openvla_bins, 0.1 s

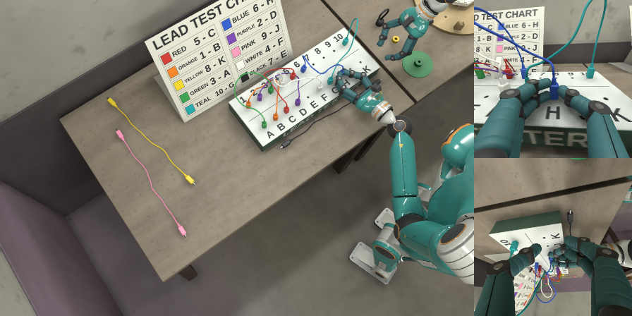R 452 -329 1409, -45 50 74, 46 84 -28, 35, tips 0 -27 145, 12 26 147, -12 25 146. L 326 -253 1435, -63 -70 32, 77 -57 28, 8, tips 0 15 145, 12 -11 146, -12 -10 147. Base. Camera 1351, 0 -32 -95

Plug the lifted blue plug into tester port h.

128 128 128 128 128 128 72 128 128 128 128 128 128 128 128 128 129 128 129 128 128 128 0 128 131 129 128 126 129 128 126 129 128 128 128
